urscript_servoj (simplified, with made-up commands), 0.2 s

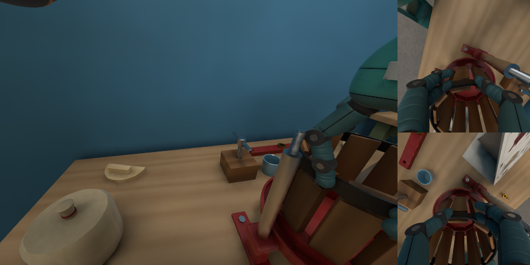R joints 85 81 -81 111 -84 78 -4, 420 -311 220, -2 0 -100, -63 -78 1, 40, tips 0 -29 146, 12 28 146, -12 28 147. L joints 93 2 -67 86 -98 97 129, 299 -168 220, -4 2 -100, 88 48 -2, 40, tips 0 29 145, 12 -28 147, -12 -28 146. Torso joints 482. Base. Head 0 28. Camera 199 0 345, 88 0 -47, 0 -100 0
right: servoj([1.4865, 1.4125, -1.4185, 1.9305, -1.4698, 1.3531, -0.0646])
right: rq_move(174)
right: set_thumb([0.000, -0.029, 0.146])
right: set_index([0.012, 0.028, 0.146])
right: set_middle([-0.012, 0.028, 0.147])
left: servoj([1.6246, 0.0420, -1.1770, 1.4947, -1.7028, 1.6983, 2.2472])
left: rq_move(174)
left: set_thumb([0.000, 0.029, 0.145])
left: set_index([0.012, -0.028, 0.147])
left: set_middle([-0.012, -0.028, 0.146])
set_torso([0.482])
set_base([0.000, 0.000, 0.0000])
set_head([0.0000, 0.4902])

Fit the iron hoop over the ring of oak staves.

right: servoj([1.4776, 1.4003, -1.4219, 1.9421, -1.4645, 1.3468, -0.0728])
right: rq_move(173)
right: set_thumb([0.000, -0.032, 0.146])
right: set_middle([-0.012, 0.024, 0.145])
left: servoj([1.6202, 0.0388, -1.1800, 1.4726, -1.7157, 1.6782, 2.2174])
left: set_thumb([0.000, 0.032, 0.147])
left: set_middle([-0.012, -0.023, 0.145])
set_base([0.000, 0.000, -0.0001])
